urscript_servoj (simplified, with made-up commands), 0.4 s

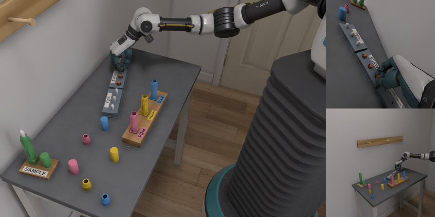R joints 25 43 65 50 -58 -20, 515 -557 44, 0 0 -100, 100 1 0, 3, tips 16 37 125, 24 55 126, 7 55 126, -9 40 63, -21 39 57. Torso joints 343. Base. Camera 817 430 833, -32 -63 -71, -91 41 5
servoj([0.4302, 0.7419, 1.1375, 0.8752, -1.0174, -0.3494])
rq_move(247)
set_thumb([0.016, 0.037, 0.125])
set_index([0.024, 0.055, 0.126])
set_middle([0.007, 0.055, 0.126])
set_ring([-0.009, 0.040, 0.063])
set_little([-0.021, 0.039, 0.057])
set_torso([0.343])
set_base([0.000, 0.000, 0.0000])

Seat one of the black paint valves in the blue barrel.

servoj([0.3485, 0.8035, 1.3509, 0.8719, -1.0902, -0.1883])
rq_move(255)
set_thumb([0.016, 0.043, 0.122])
set_index([0.023, 0.052, 0.125])
set_middle([0.006, 0.052, 0.124])
set_ring([-0.010, 0.041, 0.061])
set_little([-0.021, 0.040, 0.055])
